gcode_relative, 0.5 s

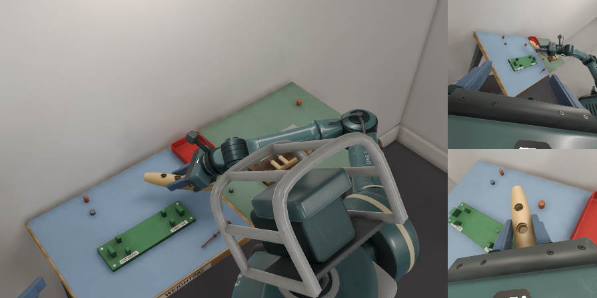R 555 -86 81, 60 48 -64, 63 -78 0, 35. L 389 376 247, 54 -76 -38, -63 -65 41, 110. Base. Camera -238 386 1087, 56 -45 -70, -63 -78 0

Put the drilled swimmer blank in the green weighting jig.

T1 G91 G1 X-21.1 Y56.5 Z-0.4 A-0.1 B0.2 C20.0 S0.7
